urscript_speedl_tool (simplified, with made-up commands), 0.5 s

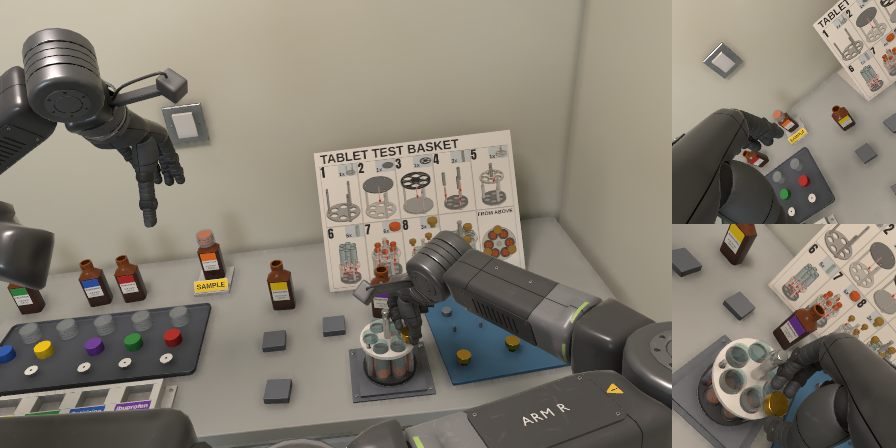R 49 610 660, 0 100 0, -26 0 97, 25, tips 15 27 124, 24 67 126, 6 66 125, -10 40 62, -22 39 56. L -272 314 642, 0 100 0, -2 0 -100, 96, tips 15 12 123, 21 -106 124, 4 -106 125, -13 -107 122, -28 -104 102. Base. Camera 721, -6 51 86, 99 11 0

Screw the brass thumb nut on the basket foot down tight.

right: speedl(in_tool([0.001, 0.000, 0.000, 0.00, 0.00, 0.11]), a=5)
right: rq_move(239)
right: set_thumb([0.004, 0.035, -0.009])
right: set_index([-0.002, -0.022, -0.006])
right: set_middle([0.000, -0.016, -0.007])
right: set_ring([0.000, 0.002, 0.002])
right: set_little([0.001, -0.001, 0.000])
left: speedl(in_tool([0.000, 0.000, 0.000, 0.00, 0.00, 0.00]), a=5)
left: rq_move(0)
left: set_thumb([0.000, 0.000, 0.000])
left: set_index([0.000, 0.000, 0.000])
left: set_middle([0.000, 0.000, 0.000])
left: set_ring([0.000, 0.000, 0.000])
left: set_little([0.000, 0.000, 0.000])
set_base([0.000, 0.000, 0.000])
